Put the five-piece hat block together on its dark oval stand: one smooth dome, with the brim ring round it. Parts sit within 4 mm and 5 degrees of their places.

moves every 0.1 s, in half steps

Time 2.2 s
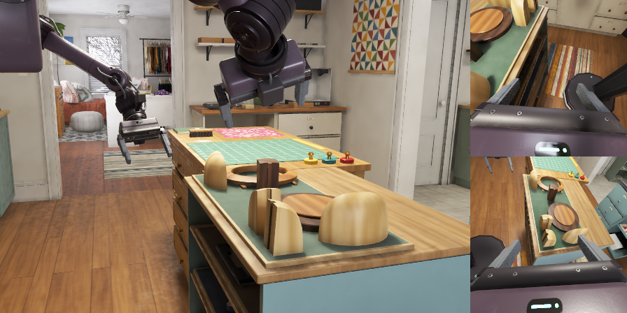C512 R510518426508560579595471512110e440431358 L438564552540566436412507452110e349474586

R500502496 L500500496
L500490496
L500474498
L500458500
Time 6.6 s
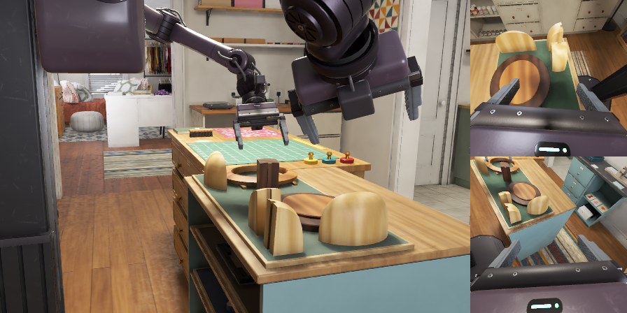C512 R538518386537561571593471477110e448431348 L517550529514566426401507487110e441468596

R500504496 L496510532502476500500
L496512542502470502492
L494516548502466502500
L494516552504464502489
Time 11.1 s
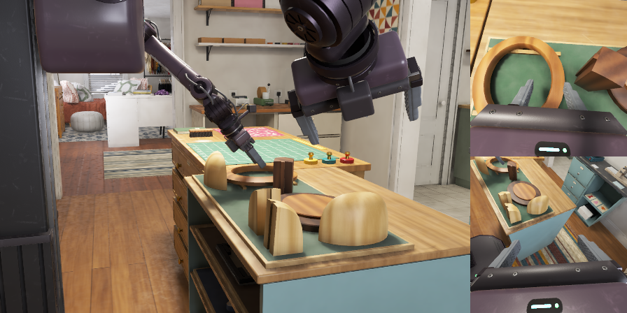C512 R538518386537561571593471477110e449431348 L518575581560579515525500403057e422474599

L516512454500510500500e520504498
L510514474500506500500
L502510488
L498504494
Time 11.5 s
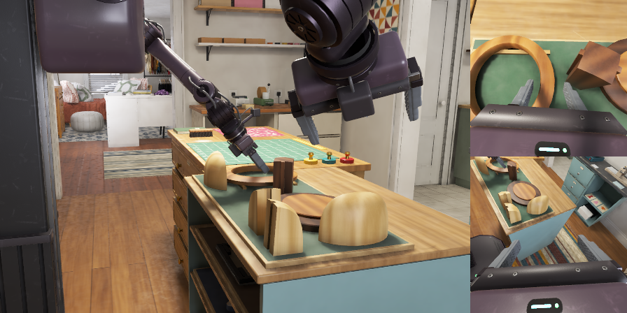C512 R538518386537561571593471477110e449431348 L520577577560579513521500402057e427475598

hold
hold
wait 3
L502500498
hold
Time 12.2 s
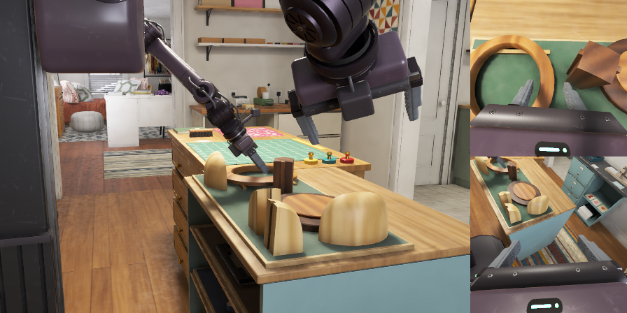C512 R538518386537561571593471477110e449431348 L521577577560579513521500402057e427476598

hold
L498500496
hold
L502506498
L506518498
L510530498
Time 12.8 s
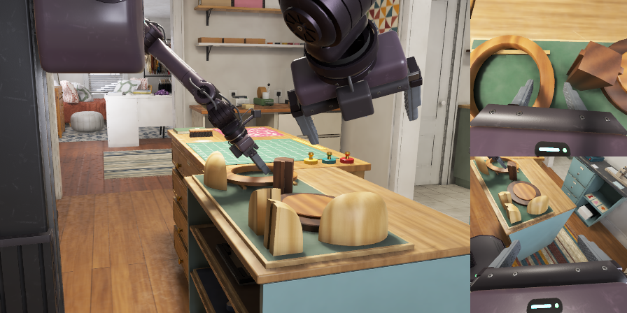C512 R538518386537561571593471477110e449431348 L521579577560579513521500402057e428476598

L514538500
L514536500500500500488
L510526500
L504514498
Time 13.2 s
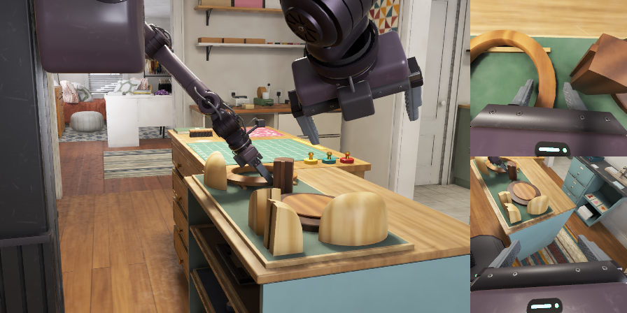C512 R538518386537561571593471477110e449431348 L525586578560579512520500402057e433480596

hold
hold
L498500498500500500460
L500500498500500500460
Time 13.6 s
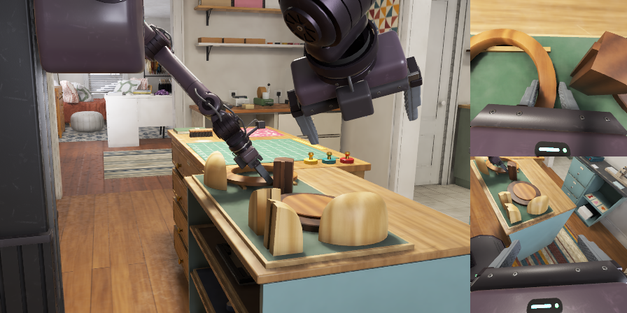C512 R538518386537561571593471477110e449431348 L524587578560579512521500402034e433481596

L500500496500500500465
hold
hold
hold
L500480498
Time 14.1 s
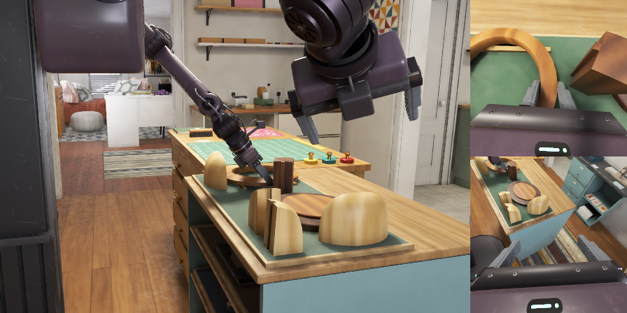C512 R538518386537561571593471477110e449431348 L524587578560579512521499402034e433481596

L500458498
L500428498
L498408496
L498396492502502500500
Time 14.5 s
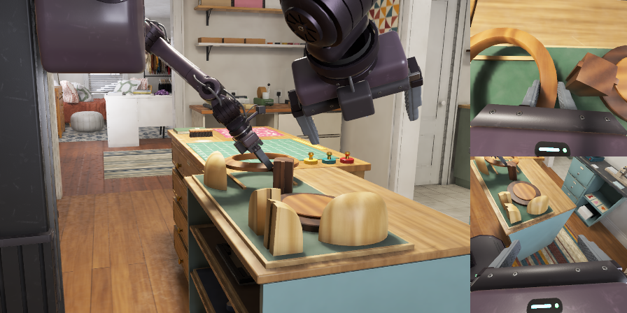C512 R538518386537561571593471477110e448431348 L524573578560579512521499402034e427474598

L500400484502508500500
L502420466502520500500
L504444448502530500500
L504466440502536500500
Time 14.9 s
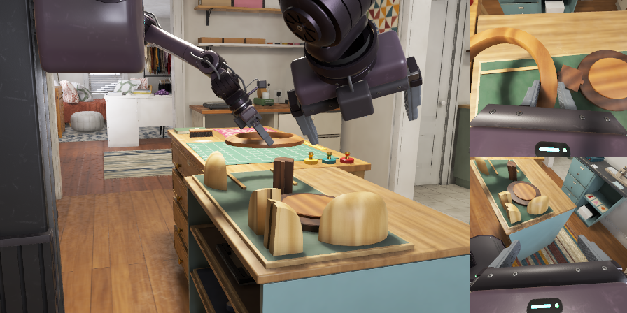C512 R538518386537561571593471477110e449431348 L525555571561579504507499400034e422469600

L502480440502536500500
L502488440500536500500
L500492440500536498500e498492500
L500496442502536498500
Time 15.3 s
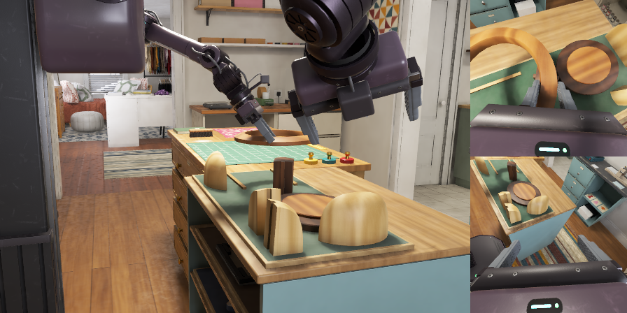C512 R538518386537561571593471477110e449431348 L525552560560579488482499402034e424468600

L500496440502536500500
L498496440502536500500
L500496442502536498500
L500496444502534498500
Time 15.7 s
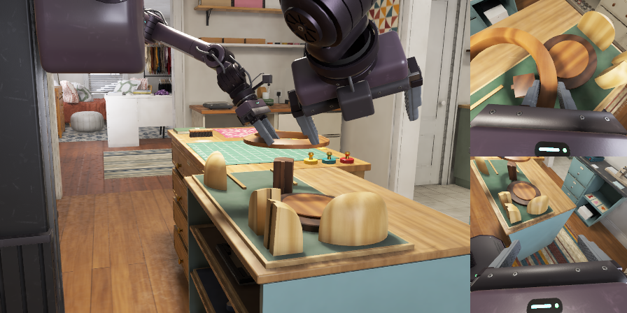C512 R538518386537561571593471477110e449431348 L526551546554578470452499412034e429468599

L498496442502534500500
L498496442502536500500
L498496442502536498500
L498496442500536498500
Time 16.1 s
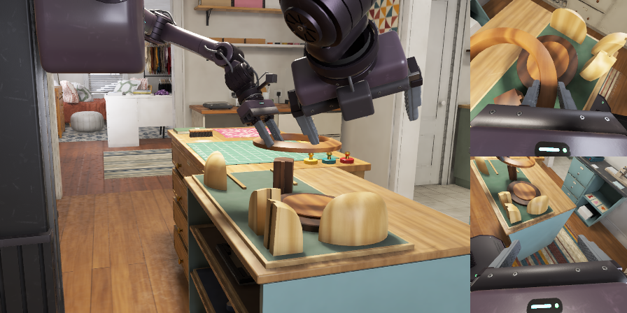C512 R538518386537561571593471477110e448431348 L526551536545579458432499426034e437469597

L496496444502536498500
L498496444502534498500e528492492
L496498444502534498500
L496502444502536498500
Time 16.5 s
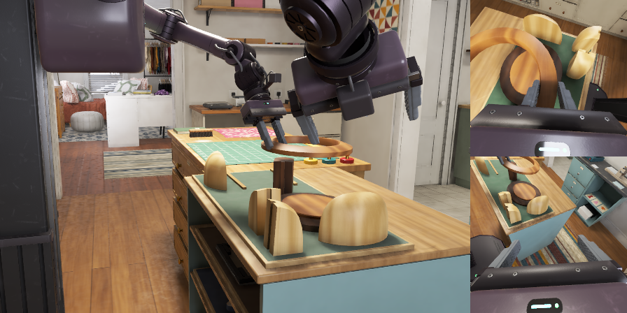C512 R538518386537561571593471477110e449430348 L525550522530579446413499451034e447468594

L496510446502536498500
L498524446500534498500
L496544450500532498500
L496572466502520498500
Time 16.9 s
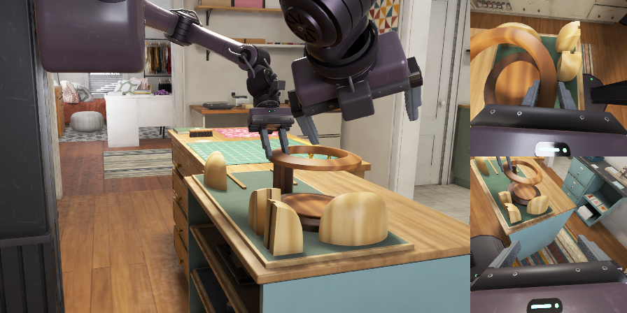C512 R538518386537561571593471477110e448430348 L525556511514579440403499476034e459471588

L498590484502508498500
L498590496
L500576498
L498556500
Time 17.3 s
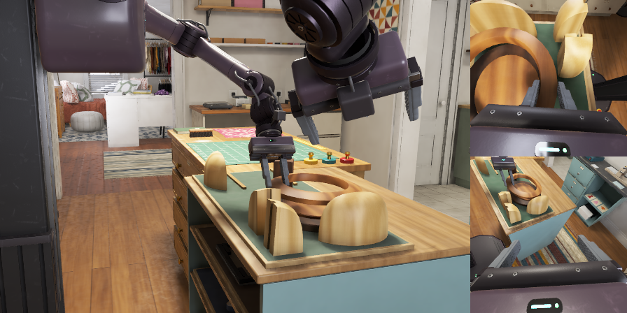C512 R538518386537561571593471477110e448430348 L525575509512579440402499480034e463480582

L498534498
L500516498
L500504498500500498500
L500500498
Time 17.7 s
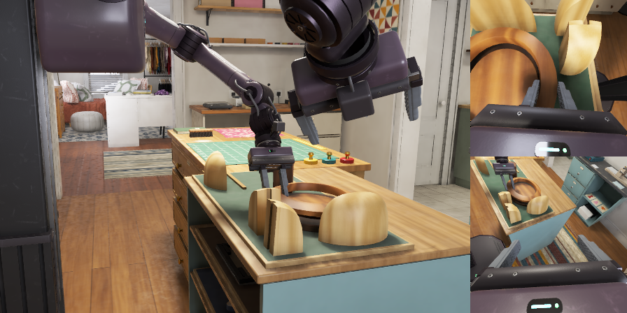C512 R538518386537561571593471477110e448430348 L524579509512579440402500480034e464482581

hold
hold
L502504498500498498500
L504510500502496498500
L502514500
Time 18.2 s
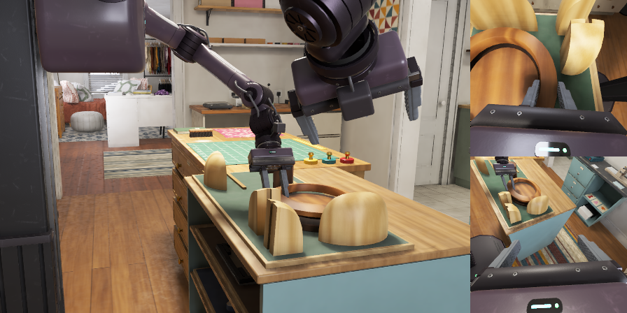C512 R538518386537561571593471477110e448430348 L525580509513579440402500479034e464483581

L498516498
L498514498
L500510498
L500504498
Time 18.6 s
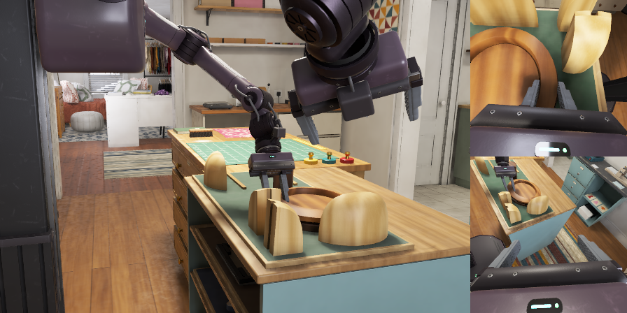C512 R538518386537561571593471477110e448430348 L525583509513579440402500478034e464484580

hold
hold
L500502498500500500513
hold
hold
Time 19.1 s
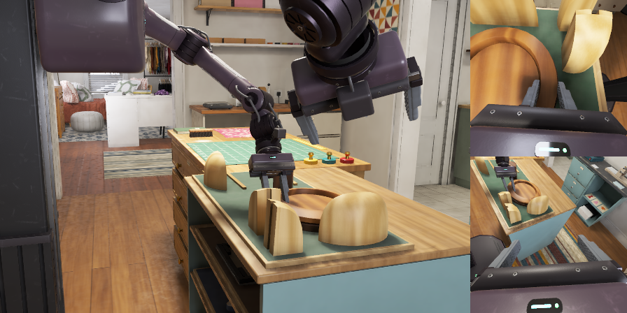C512 R538518386537561571593471477110e448430348 L525584509513579440402499478034e464484579

L498500496500500498500
hold
L498502498
hold
hold
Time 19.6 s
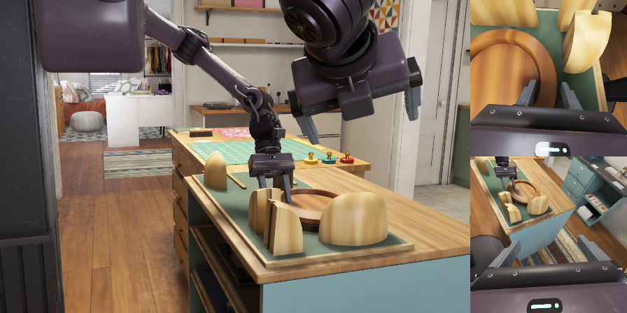C512 R538518386537561571593471477110e448430348 L525584509513579440402500478047e464484580

hold
hold
L498502498
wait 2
L496486494
L494468488498498500512
L488450470494496498500
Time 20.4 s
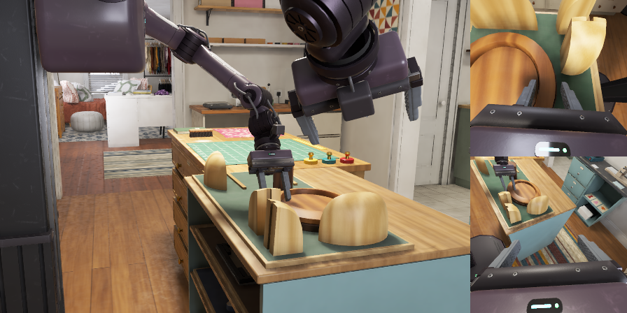C512 R538518386537561571593471477110e448430348 L525580508514579440403500478047e463483581

L478440450490496498525
L472440438486496496500
L470446430486494496520
L472458434486494496500
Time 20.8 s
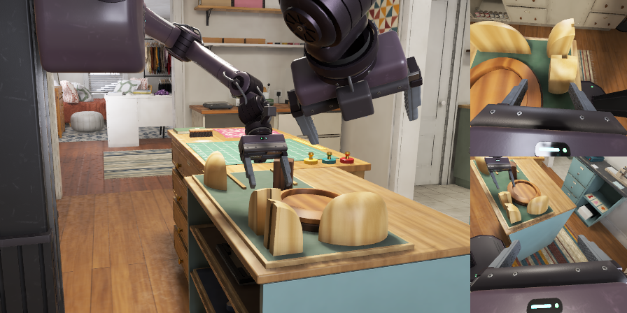C512 R538518386537561571593471477110e448430348 L520569498518573434403500475078e459482585

L478468444488496496503
L482480460490496498500e480496514
L488488472e482494514
L494494486
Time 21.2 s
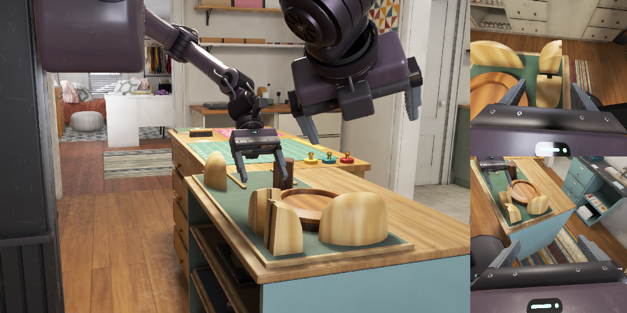C512 R538518386537561571593471477110e449430348 L515562487522567429404500471085e457483585

L496498492498500500500
hold
hold
L502518494
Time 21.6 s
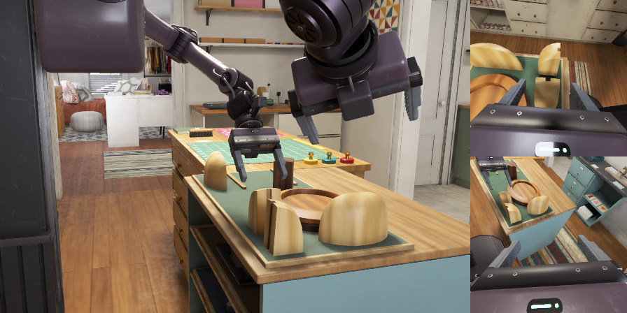C512 R538518386537561571593471477110e448430348 L515561487522567429404500471085e457483585

L502536490
L502554486
L506564484
L504564484
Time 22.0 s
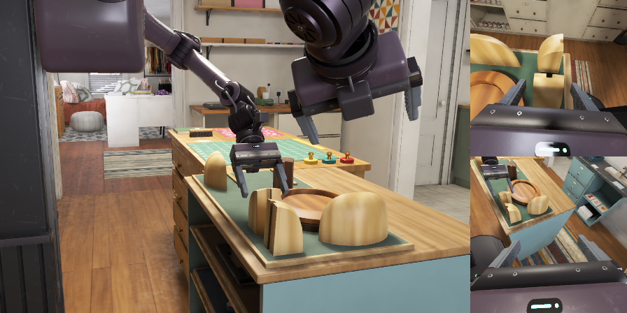C512 R538518386537561571593471477110e449430348 L516570485521567429404500471085e459489581

L502556486502500500482
L500542488
L502528492
L500516496
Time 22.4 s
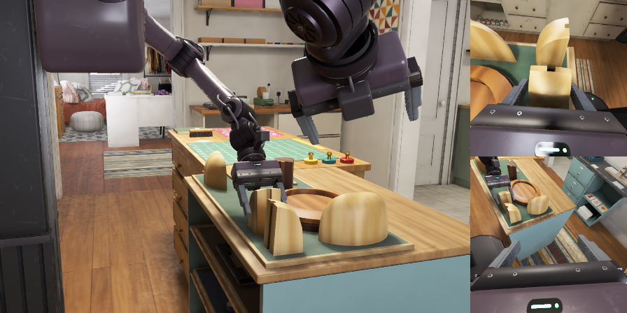C512 R538518386537561571593471477110e448430348 L517581482521567429404500471071e461494577

hold
hold
L500502496500500498460
L500502496500500498460
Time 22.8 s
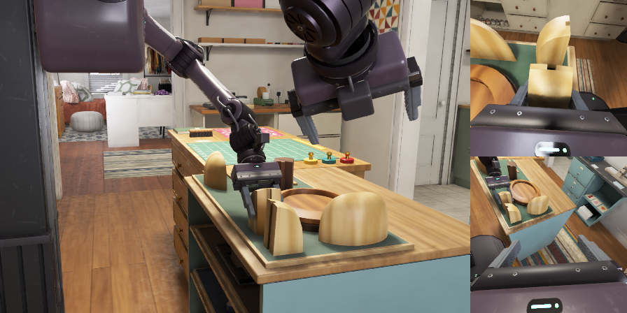C512 R538518386537561571593471477110e448430348 L517582482522567429404500471055e461494576

L498502498500500500460
L498502498500500500490
L500502498500500500490
L500502498500500500490
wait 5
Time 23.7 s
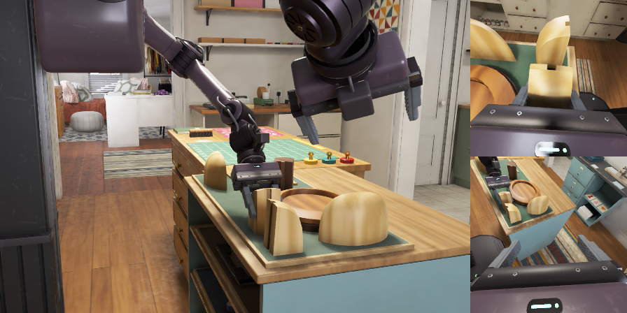C512 R538518386537561571593471477110e448430348 L517582482522567429404500471055e461494576

L500482498
L502460502
L518442522
L532438544
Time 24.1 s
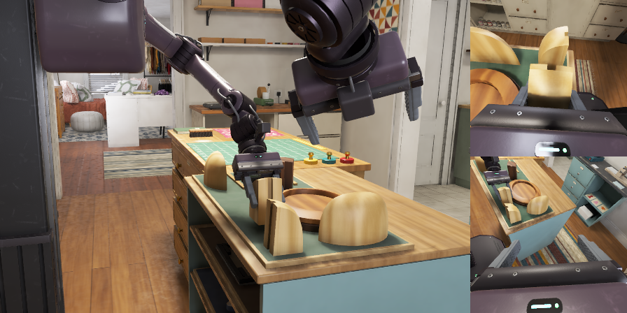C512 R538518386537561571593471477110e448430348 L517576484522567429404500471055e460490580

L546446562
L556462572
L560474578
L560482582
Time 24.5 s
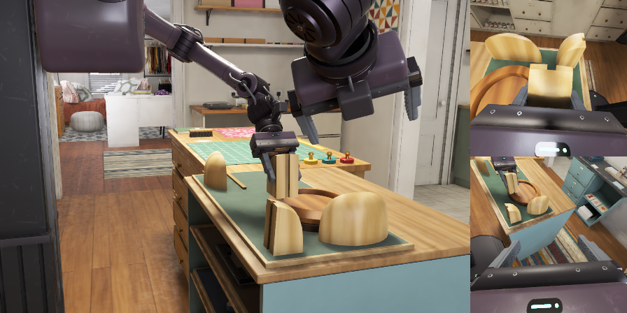C512 R538518386537561571593471477110e448430348 L530565501522567429404500471055e460482584

L560490582
L560498578500502500500
L552512566
L540526554
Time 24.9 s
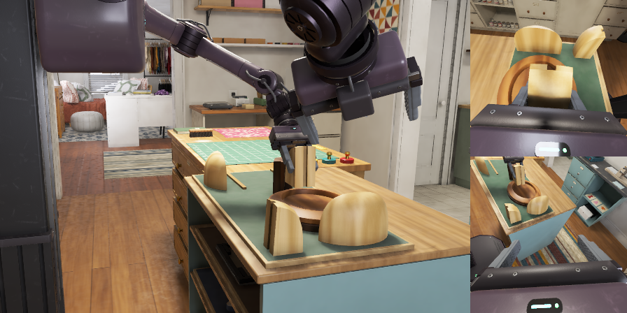C512 R538518386537561571593471477110e448430348 L543564518521566428404500472055e464479582

L522532530
L508528510
L500518500
hold
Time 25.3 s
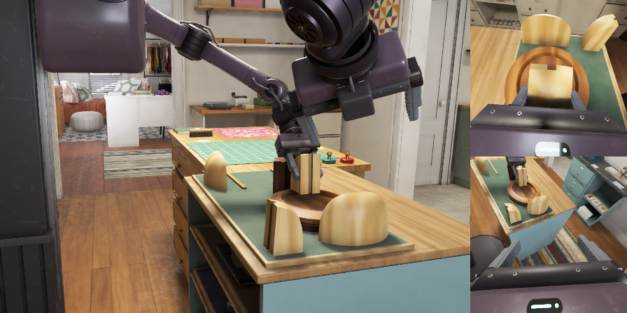C512 R538518386537561571593471477110e448430348 L546570523521566428404500472055e466481579

hold
L498500498
hold
hold
L498502498504500500500
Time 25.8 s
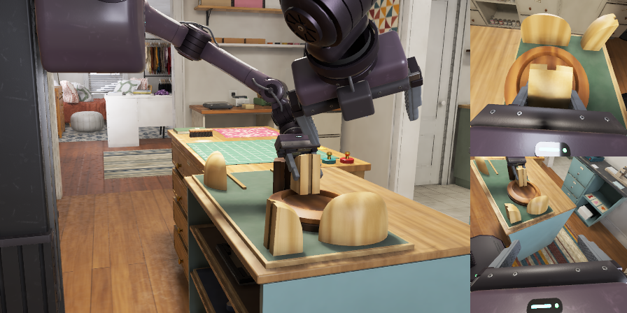C512 R538518386537561571593471477110e448430348 L546570523521567429404500472055e466481579

L498504500506500500500
L498508498
L498512496502500500500
L498514496
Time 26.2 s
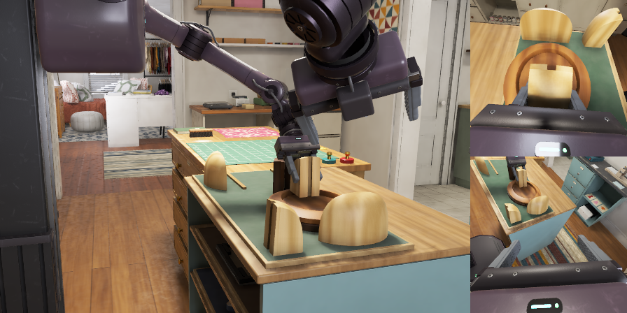C512 R538518386537561571593471477110e448430348 L546572523521569430404501472055e467481578

L500516498
L500516498
L498514498
L498506498
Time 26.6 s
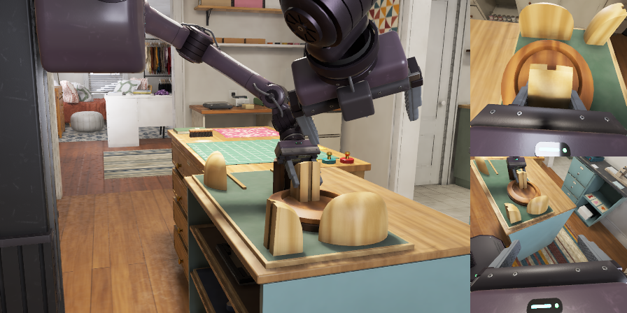C512 R538518386537561571593471477110e448430348 L546575523521568430404501472055e468483577

hold
hold
L498502498502500500513
hold
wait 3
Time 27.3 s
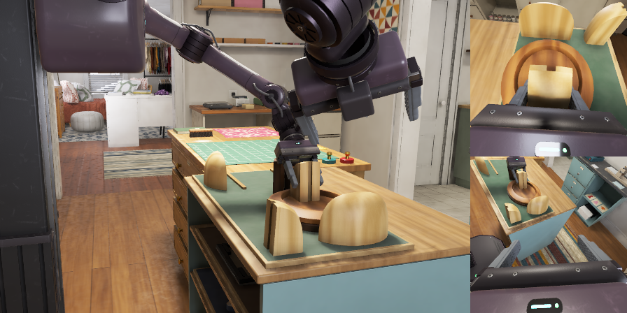C512 R538518386537561571593471477110e448430348 L546575523521569430404501472062e468483577

hold
hold
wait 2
R504512514500506502500 L498480498
R512522536502514504495 L498456498
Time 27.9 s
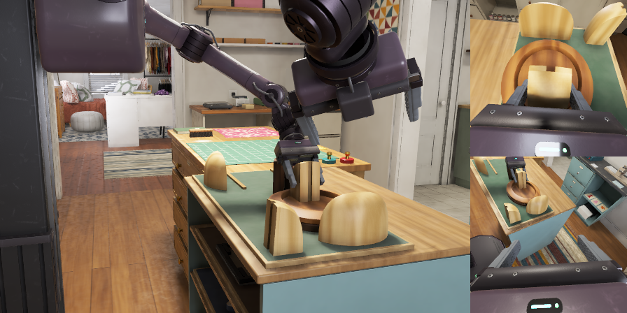C512 R538518386537561570593471476110e448431348 L546575523521569431404501472068e467482578

R518534558502522506500 L500428498
R522542574504528506491 L496410498
R524546584504530506500 L486404508504500502500
R524548586504532508493 L472412520508500504500
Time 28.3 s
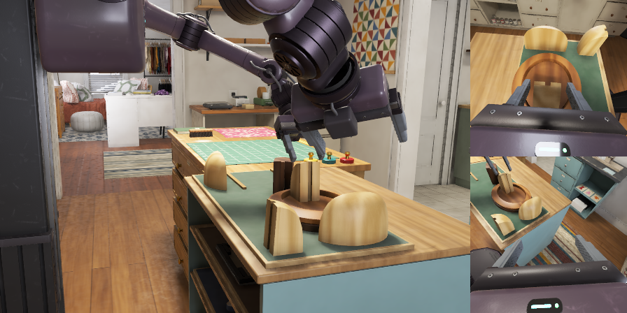C512 R543527403547561563587476458101e452436346 L545555525521570432404501472068e463472584

R524548586506532508500 L450440542514500504500
R524548586506532508496 L430476560520500506500
R524548588506532506500 L420498570522500508500
R524548588506532506496 L418508574522500508503
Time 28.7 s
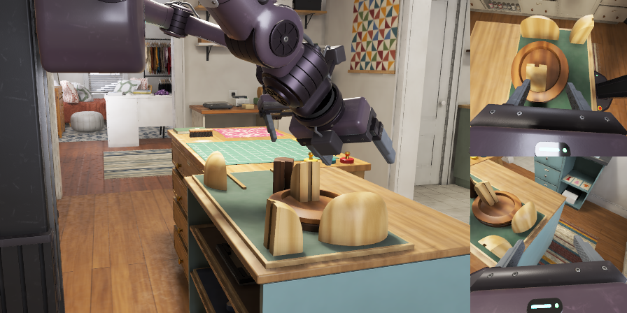C512 R549537423558562553576484437094e465448344 L531547537519579442404501471068e451463593

R524550586506532506500 L418514574524502508500
R524548586506532506497 L418514574524502508500e432476524
R522550586508534506500 L418512574524500508500
R522548586508532506496 L416512572524500508500
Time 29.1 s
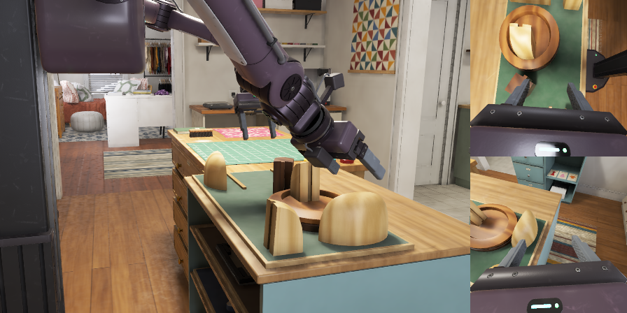C512 R554546441565563542561490421087e481467349 L516549552515588455404501471071e437459598

R522548586508532504500e588610574 L416512572524500510500
R522548584508532504497e582606588 L418512574524500510500
R518544576506528504500 L418510576524500508500
R516538564506524502500 L418510574524500508500
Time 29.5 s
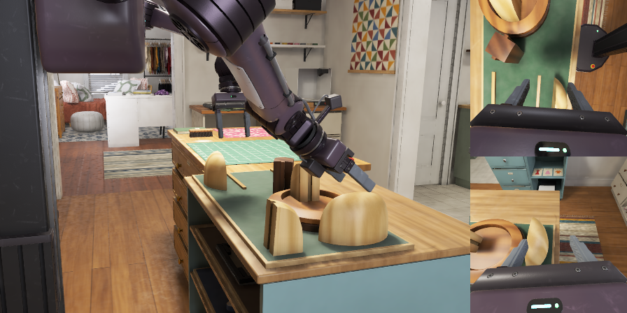C512 R559556460572563530541497409080e496487363 L498551569509595471404500471071e422458600

R510528546506518500500 L426508564522500508500
R506518526504512500500 L438506552520500506500
R502510510 L454504538514500504500
L472504522510500504500
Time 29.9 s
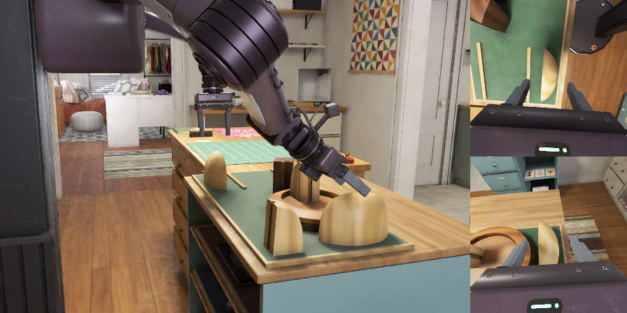C512 R561561470575563523529500404080e500494372 L482553584505599486404501471071e411459600

L488502510
L496502500
hold
hold
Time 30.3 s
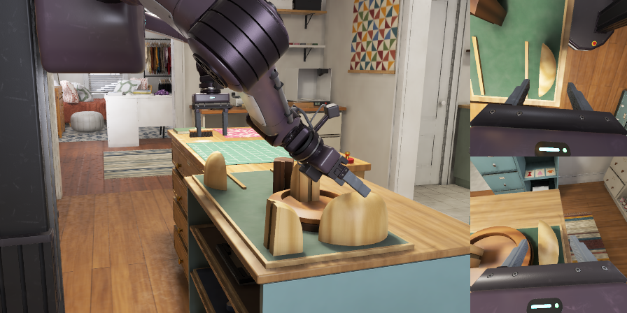C512 R561562470575563523529500404080e500495372 L480553586504599489404500471071e410459600

hold
hold
R500502494 L500498494
R500504492
hold
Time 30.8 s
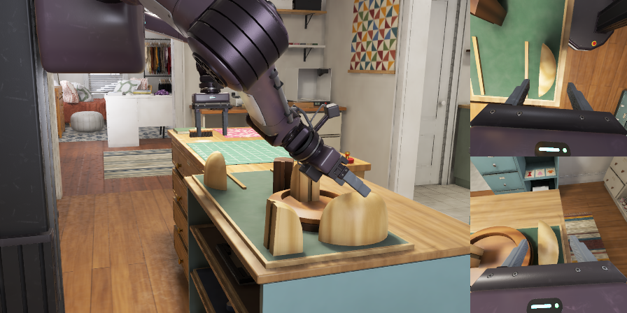C512 R561562469575563523529500404080e499494372 L480553585504599489404500471071e410459600

hold
hold
R502516500
R508532500
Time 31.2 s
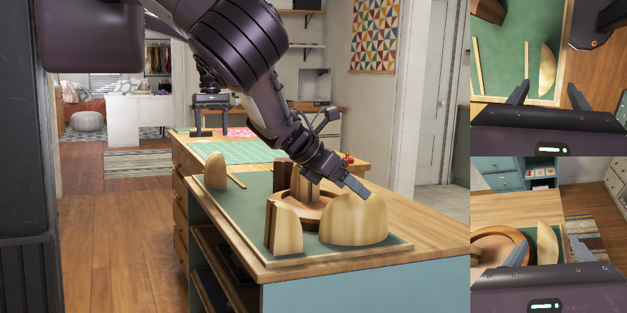C512 R561564470575563523529500404080e500495372 L480553585504599489404500471071e410459600

R514550502
R516560502
R516562502
R514554502502500500481
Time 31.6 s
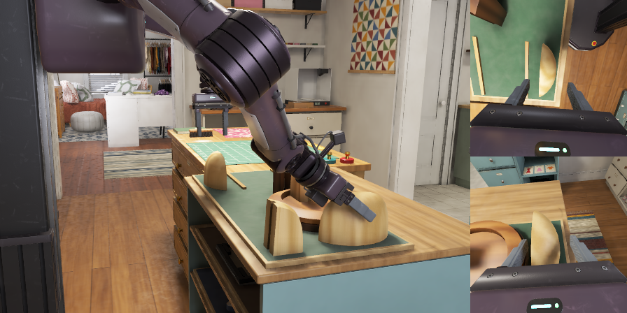C512 R565576471575563523529500404080e501500378 L480553586504599489404500471071e410459600

R510540502 L498500494
R506526498500502500500
R502514496
R500506498500500500500
